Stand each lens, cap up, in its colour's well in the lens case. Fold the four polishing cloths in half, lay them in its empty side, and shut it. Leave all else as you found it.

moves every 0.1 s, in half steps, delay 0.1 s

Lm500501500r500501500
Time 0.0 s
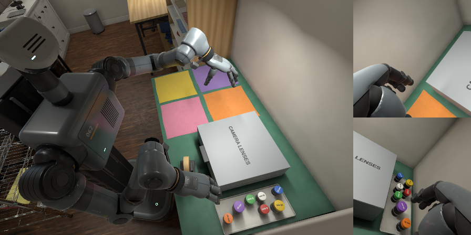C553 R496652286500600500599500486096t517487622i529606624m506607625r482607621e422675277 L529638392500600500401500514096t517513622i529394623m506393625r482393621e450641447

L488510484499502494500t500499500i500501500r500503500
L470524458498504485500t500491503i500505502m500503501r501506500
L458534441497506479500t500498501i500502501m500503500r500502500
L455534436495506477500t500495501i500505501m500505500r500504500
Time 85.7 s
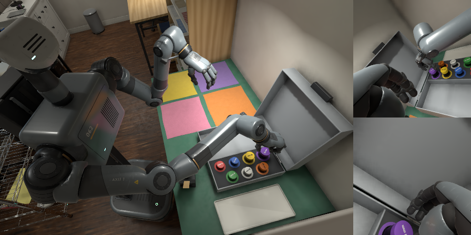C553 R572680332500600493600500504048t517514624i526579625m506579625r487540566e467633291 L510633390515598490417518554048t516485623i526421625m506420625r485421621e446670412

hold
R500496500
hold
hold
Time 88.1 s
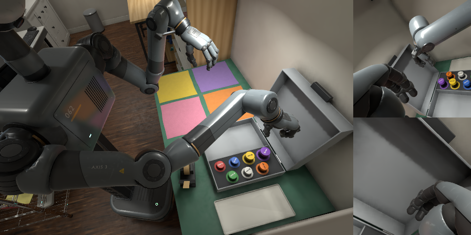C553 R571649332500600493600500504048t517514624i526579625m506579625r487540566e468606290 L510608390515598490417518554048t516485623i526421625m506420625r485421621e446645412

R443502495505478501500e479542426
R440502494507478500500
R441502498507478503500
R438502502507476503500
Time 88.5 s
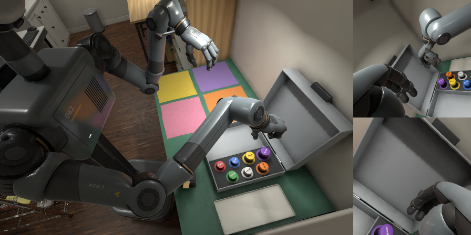C553 R559649331501600497598499519048t517514624i526579625m506579625r487540566e464615276 L510608390515598490418518554048t516485623i526421625m506420625r485421621e446645412

R437502508504472502500
R435502509501470502500
R435500511501468502500
R434500514501468502500i500501500m500501500
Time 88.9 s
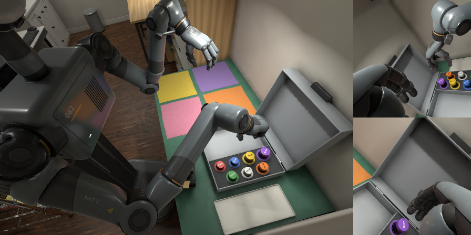C553 R545649333501600500592499540048t517514624i526579625m506579625r487540566e457622267 L510608390515598490417518554048t516485623i526421625m506420625r485421621e446645412

R435500516499468503500
R433500517499466503500
R433502517501466502500e481504469
R432502515501466502500t500499500
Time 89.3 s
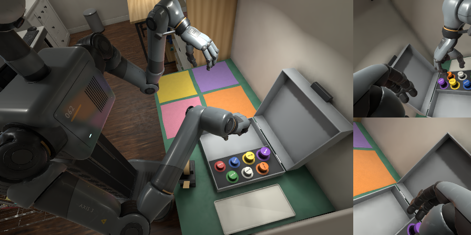C553 R531649337501600500579500561049t517514624i526579625m506580625r487540566e452625260 L510608390515598490417518554048t516485623i526421625m506420625r485421621e446645412

R432500515499468503500
R433500517499468503500
R433500517501466502500
R433500517501466502500 L500500500
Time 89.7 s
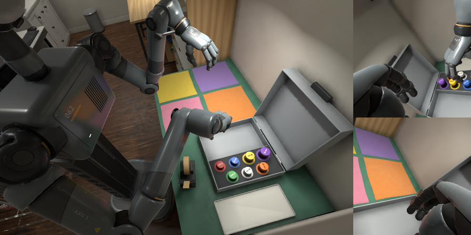C553 R516649340500600500562500579049t516514624i527579625m506580625r487540566e448626255 L510608390515598490417518554048t516485623i526421625m506420625r485421621e446645412

R435500516501468502500
R434500514500468500500
R454500509498478501500
R482502497499492503500
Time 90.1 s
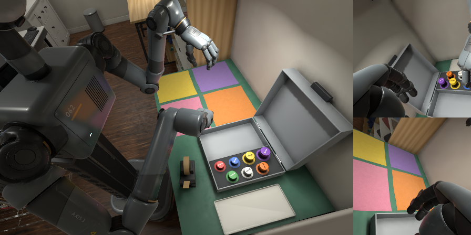C553 R502649345501600500541500591050t517514624i527579625m506580625r487540566e445627251 L510609391515598490417518553048t516485623i526421625m506420625r485421621e446645412

R498500492501498502500
hold
L499498491
Re493514511 L499498491
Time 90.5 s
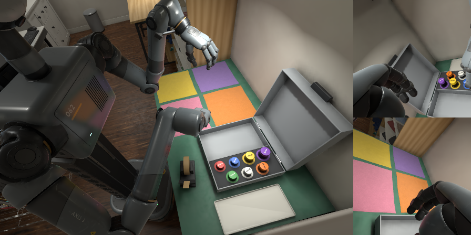C553 R501649345500600500539500592050t517514624i527579625m506580625r487540566e445627251 L510608391515598490417518553048t516485623i526421625m506420625r485421621e446645412

Re483534526
R501500497e479544538
R500500504e481536537 L500500504
Re489518521 L500500507
